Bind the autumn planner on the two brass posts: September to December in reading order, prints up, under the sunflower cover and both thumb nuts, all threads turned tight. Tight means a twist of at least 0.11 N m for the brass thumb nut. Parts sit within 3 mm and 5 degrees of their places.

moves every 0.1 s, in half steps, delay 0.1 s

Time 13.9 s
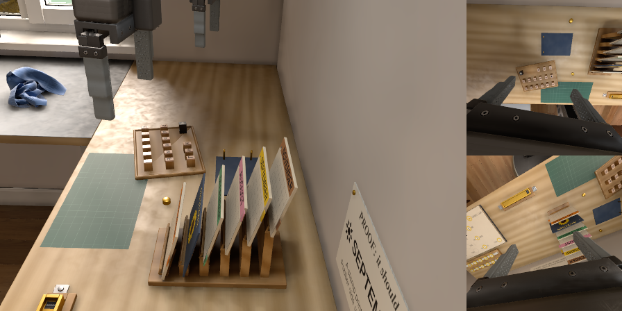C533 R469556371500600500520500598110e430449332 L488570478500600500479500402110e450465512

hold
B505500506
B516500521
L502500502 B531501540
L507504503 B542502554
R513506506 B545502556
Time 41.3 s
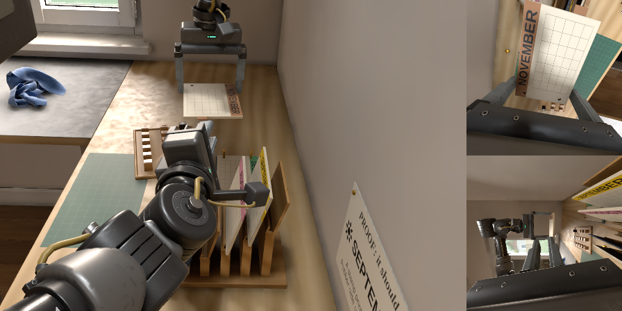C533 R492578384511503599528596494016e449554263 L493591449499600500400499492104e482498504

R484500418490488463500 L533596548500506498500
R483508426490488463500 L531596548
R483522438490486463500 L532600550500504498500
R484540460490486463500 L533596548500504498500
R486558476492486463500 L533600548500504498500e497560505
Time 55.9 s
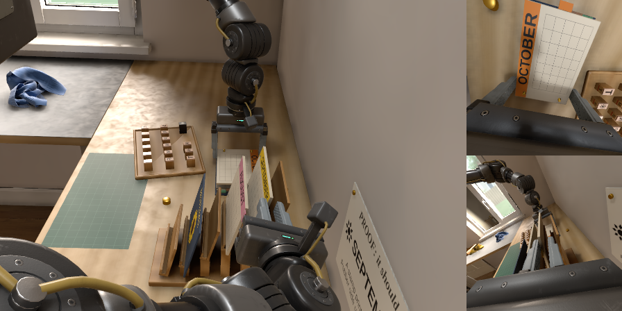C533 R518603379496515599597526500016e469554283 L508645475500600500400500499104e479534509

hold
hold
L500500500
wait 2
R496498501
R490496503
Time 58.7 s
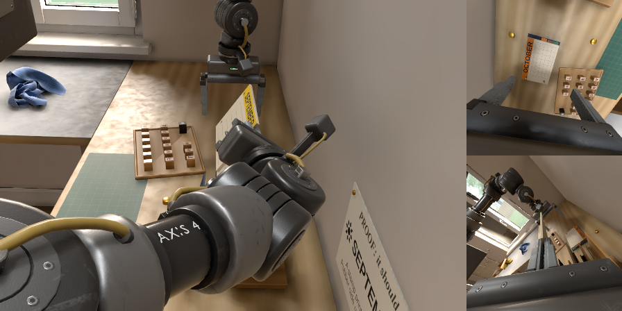C533 R507578393487513598578562502004e471545281 L501606464500600500400500496110e479508513

R480500517498498541500 L469422452
R484500515498498541500 L471422452500496502500e506442473
R484500517498498541500 L471422452500496500500e503424465
R482500517498496541500 L469422452e500420462
R482500517498496541500 L468422450500498500500e499428464
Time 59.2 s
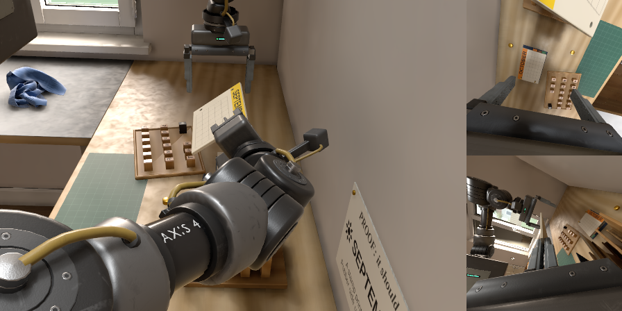C533 R503578398482510598553585501004e471549283 L494587453500600500400500493110e480491505

R484500515498498541500 L468422450500496502500e497440466
R484500517498498541500 L470428446e498444462
R484500517498498541500 L473440439
R484498515498498541500 L478464433500498500500
R486500512500498538500 L486494433
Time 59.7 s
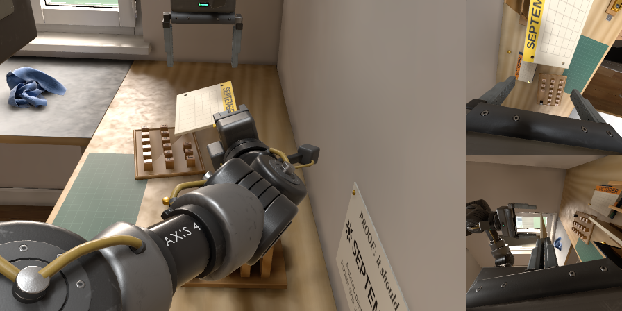C533 R499578402477504597521598501004e470555287 L487570439500600500400500491110e480479494

R487500510499498531500 L492514445
R491502509499498522500 L498520460
R495500507500500512500 L501514480498500500500
R499498504501500506500 L501508492
hold
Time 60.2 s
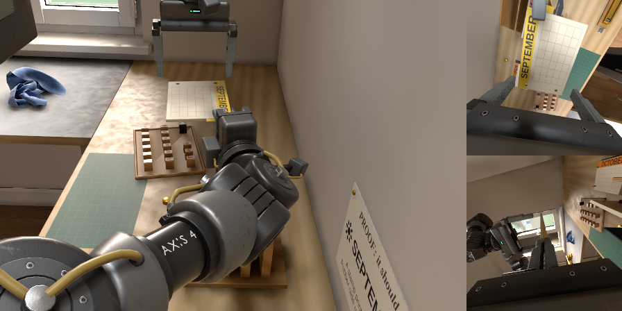C533 R496578404475500597500600500004e469558288 L485572429499600500401499490110e484481486

R500498500
hold
L500502500
L502508500
L504516501
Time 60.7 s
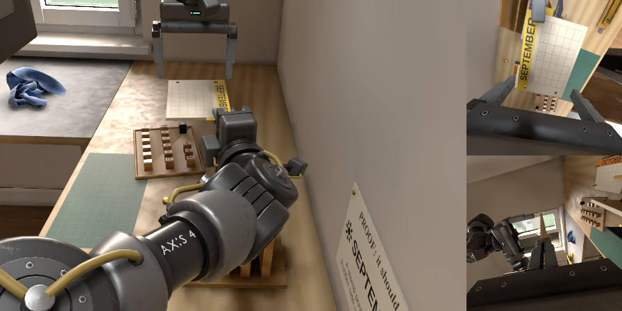C533 R497578404475500597500600500004e470558288 L485573429500600500401500490110e484481486

L504520501
L502520502
L500520500
L500518500
hold
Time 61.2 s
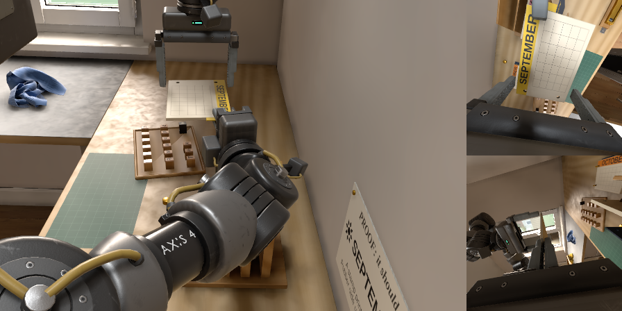C533 R497578404475500597500600500004e470558288 L486577429500600500400499490110e486485486

L500504500
hold
L500500500500502500480
hold
hold
hold
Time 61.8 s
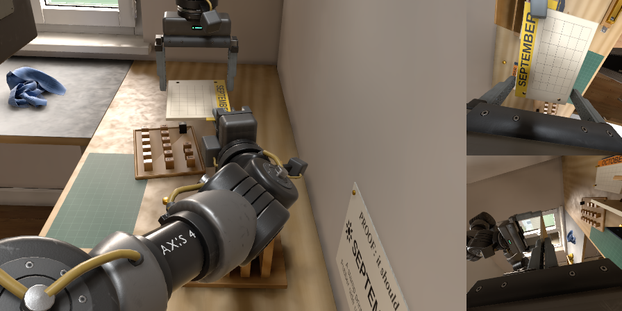C533 R496578404475500597500600500004e470558288 L486578429500600500400499491104e486486485

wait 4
R500500500500500500512
hold
hold
hold
R499500494500500498500 L501500508
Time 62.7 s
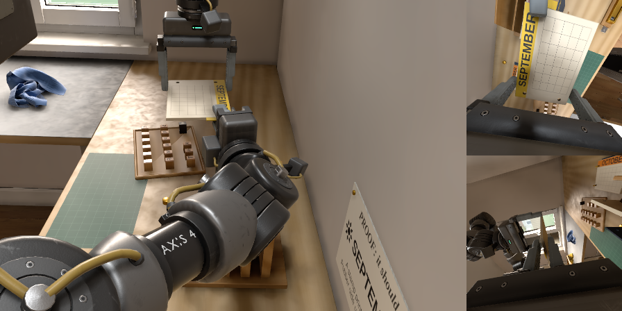C533 R497578404475500597500600500016e470558288 L486578429500600500400499491104e486486485

R498500484499500492500 L503500520
R497500464500500484500 L510506541e489500534
R494500444500498474500 L517514562
R493500424499498468500 L526534577
R491498414498498462500 L530556580500502500500
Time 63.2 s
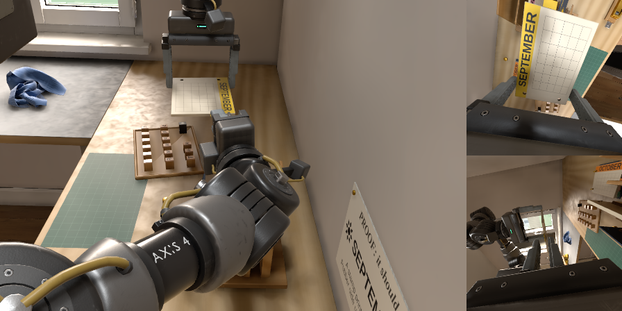C533 R496578396475503597513599500016e467553280 L489580438500600500400499491104e483488496

R493498410498498460500 L533576574500504500500
R494500408500498458500 L534586564
R494502406500498458500e467448440 L533594556500504500500e497564531
R492502408500498460500 L532596550502506498500
R492510420500498460500 L531598548
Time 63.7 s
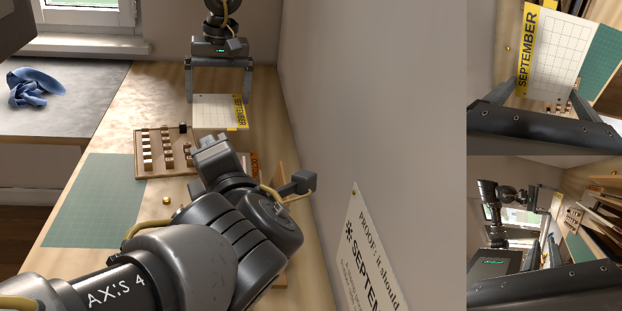C533 R494578374477513597545589499016e459541265 L497600454499600500400499494104e482503506

R492524436500498460500 L531598548500504498500
R492544459498498460500 L531598548498504500500
R495562479498498460500e493494493 L531598548e497562509
R493578495498498458500e503516508 L529596544500504498500e495566507
R493588507500498458500 L526590541e491572507
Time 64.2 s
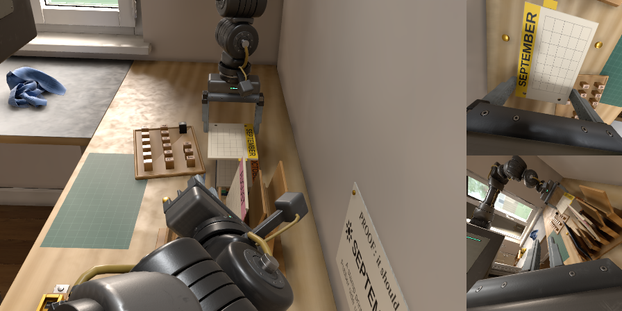C533 R492587362482521596573569499016e455539261 L505624466499600500400499497104e481520508

R492592511500498460500 L519574534
R492594513498498460500 L514552524
R494590511498498460500 L508528513
R494584511498500462500 L503512504
R493572507499500468500
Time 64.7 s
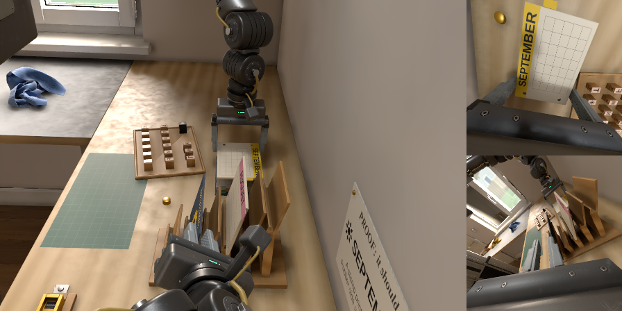C533 R491610365488527596592540500016e456549266 L508638472500600500400500499104e480529509

R495550507501500478500
R499528504500500486500
hold
R500502500
hold
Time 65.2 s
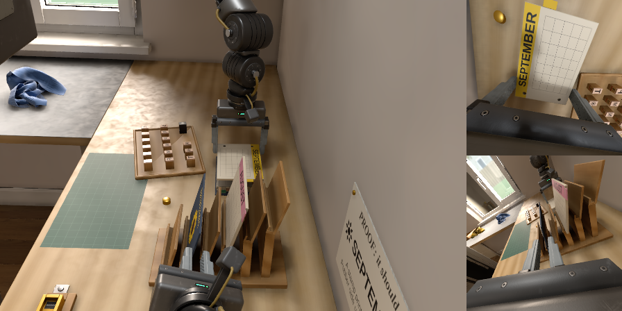C533 R490619366492528596597526500016e456553268 L508638472500600500400500499104e480529509

hold
hold
R500500502
R499500506 L501500504
R500500510 L499502508
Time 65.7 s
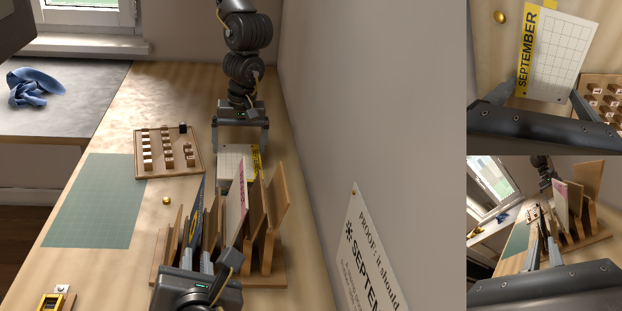C533 R490619366492528596597526500016e456553268 L509638472500600500400500499104e480529509

R500500512 L500504510
R500500512 L499504508
R500500512 L499502508500502500500
R500500512 L499502508
R500500512 L499502508
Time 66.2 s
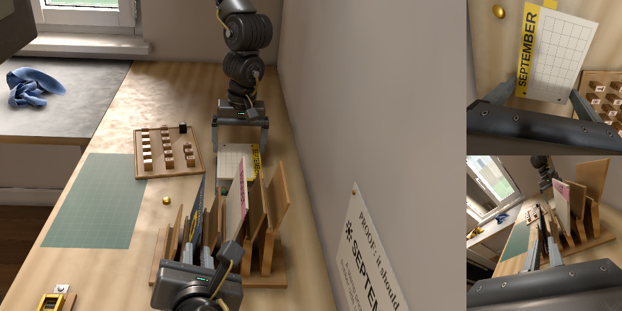C533 R490619369492528596597526500016e457554269 L508639474500600500400500499104e479529510

R498500512 L499504506
R498500514 L501506504
R498502514 L500508500
R500502512 L500508500
R500502512 L500508500
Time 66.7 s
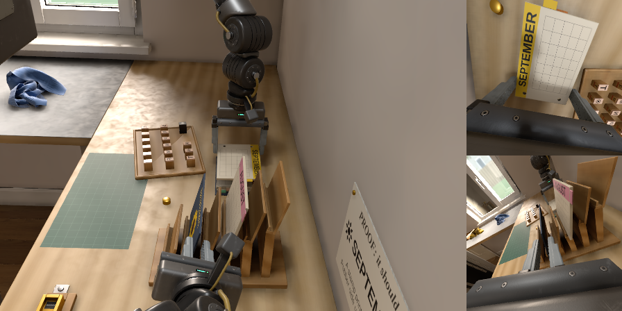C533 R490619372492528596597526500016e458555271 L508641475500600500400500499104e479531510

R500500512 L500506500
R500500512 L500506498
R500500512 L500508500
R500500512 L500510500
R500500512 L500510500
